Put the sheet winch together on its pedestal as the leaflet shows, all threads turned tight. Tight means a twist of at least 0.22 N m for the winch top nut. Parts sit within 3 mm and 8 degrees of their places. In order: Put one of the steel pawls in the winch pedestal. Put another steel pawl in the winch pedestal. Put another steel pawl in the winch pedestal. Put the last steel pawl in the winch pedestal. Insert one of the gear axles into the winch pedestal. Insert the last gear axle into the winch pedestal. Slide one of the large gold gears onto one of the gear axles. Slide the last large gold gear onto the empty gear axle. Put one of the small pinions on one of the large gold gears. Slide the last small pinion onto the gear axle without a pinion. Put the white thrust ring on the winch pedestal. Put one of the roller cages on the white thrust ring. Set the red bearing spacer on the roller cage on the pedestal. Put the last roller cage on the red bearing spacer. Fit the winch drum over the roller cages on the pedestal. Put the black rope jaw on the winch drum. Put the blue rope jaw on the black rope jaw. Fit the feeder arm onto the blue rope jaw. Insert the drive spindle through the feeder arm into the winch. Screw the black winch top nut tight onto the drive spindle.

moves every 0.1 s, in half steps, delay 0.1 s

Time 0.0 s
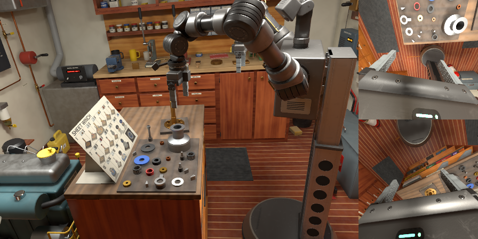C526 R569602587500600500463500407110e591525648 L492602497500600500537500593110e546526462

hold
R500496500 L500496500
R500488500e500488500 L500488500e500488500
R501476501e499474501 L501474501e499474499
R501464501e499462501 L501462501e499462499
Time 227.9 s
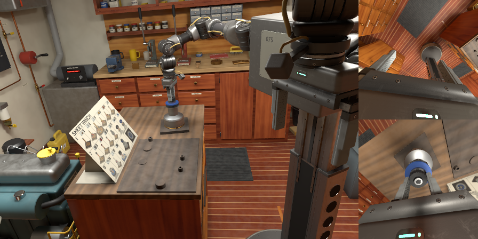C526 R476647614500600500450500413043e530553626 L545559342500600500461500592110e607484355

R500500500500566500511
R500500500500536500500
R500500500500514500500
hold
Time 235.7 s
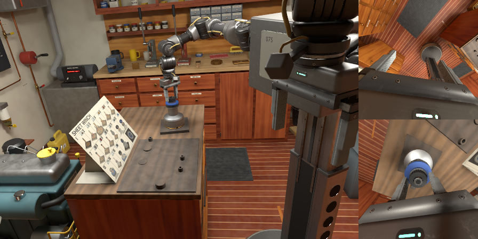C526 R476647614500600500432500427054e530553626 L545559342500600500461500592110e607484355

R500500500500390500500
R500500500500388500500
R501500499500388500500
R500500500500386500500
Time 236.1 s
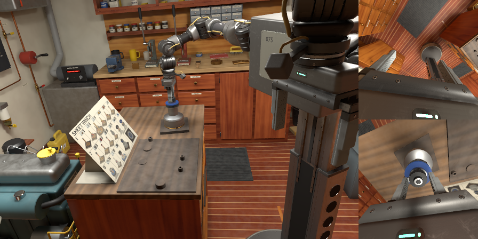C526 R476647614500600500504500400054e530552626 L545559342500600500461500592110e607484355

R500500500500388500500
R500500500500388500500
R501500499501386501500
R500500500501388501500
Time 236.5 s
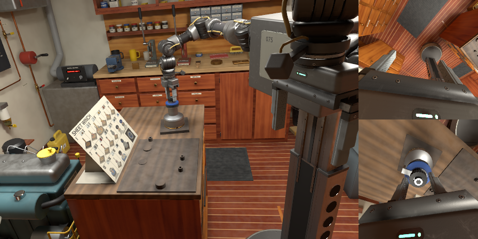C526 R476647614500600500576500435054e530552626 L545559342500600500461500592110e607484355

R500498500500388500500e501506501 Le500500500
R500498500500388500500
R499500499500388500500
R501502501501388499500
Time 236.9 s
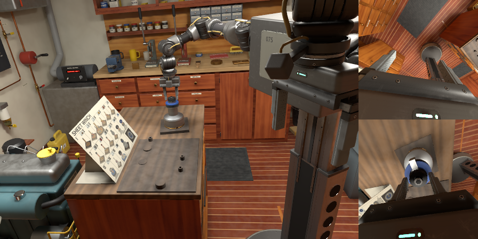C526 R476647614500600500599500511054e530553626 L545559342500600500461500592110e607484355

R500500500500386500500
R500498500500386500500
R501500499500388500500
R501500499500388500500
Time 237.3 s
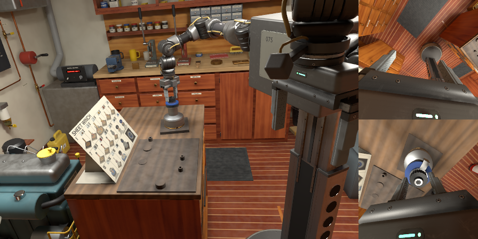C526 R476647614500600500559500581054e529552626 L545559342500600500461500592110e607484355

R500500500500388500500
R500500500500388500500
R500500500500388500500
R500500500500388500500
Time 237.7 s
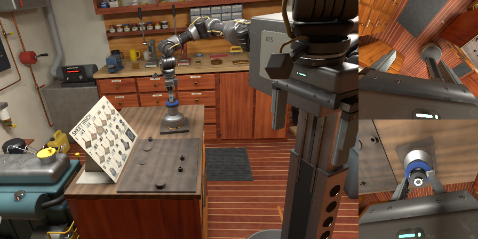C526 R476647614500600500471500596054e529552626 L545559342500600500461500592110e607484355

R500498500500388500500
R500498500500388500500
R500500500500390500500
R500500500500410500500
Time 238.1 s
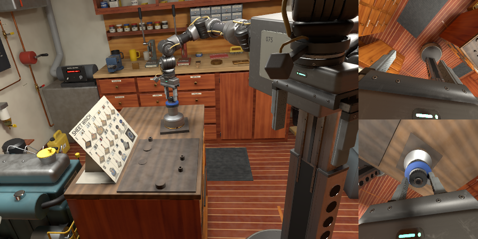C526 R476647614500600500415500553054e529552626 L545559342500600500461500592110e607484355

R500500500500434500500
R500500500500464500500
hold
hold
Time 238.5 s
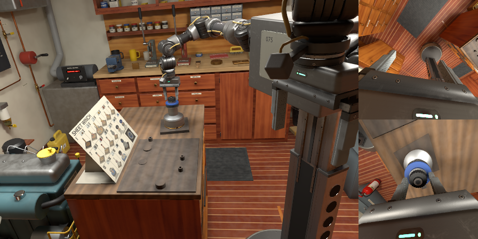C526 R476647614500600500401500515054e529552626 L545559342500600500461500592110e607484355

R500500500500500500483
hold
hold
R500498500
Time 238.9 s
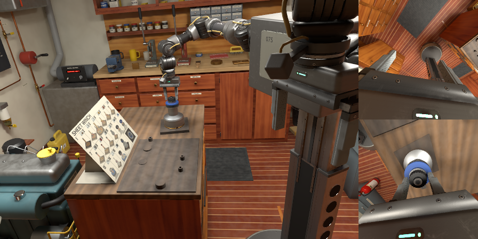C526 R476647614500600500401500515043e529552626 L545559342500600500461500592110e607484355

R500498500500508500500
R500498500500540500500
R500500500500576500500
R500500500499598501500e504506502 Le500500500
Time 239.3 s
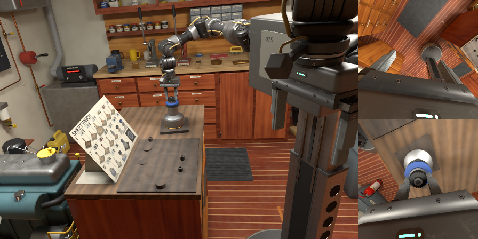C526 R476647614500600500406500533042e529552626 L545559342500600500461500592110e607484355

R500500500500608500500
R500500500500612500500
R500500500500614500500
R500500500500614500500
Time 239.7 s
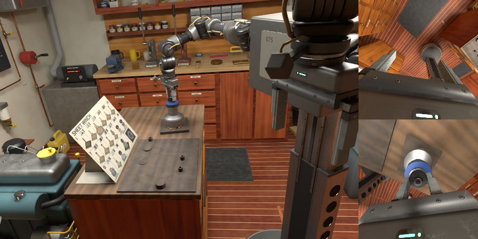C526 R476647614500600500457500590042e529552626 L545559342500600500461500592110e607484355

R500500500500612500500
R500500500500612500500
R500500500500612500500
R500500500500614500500
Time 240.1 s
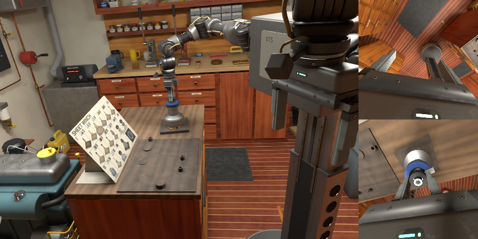C526 R476647614500600500537500593042e529552626 L545559342500600500461500592110e607484355

R500500500500614500500
R500500500500612500500
R500500500500612500500
R500500500500612500500
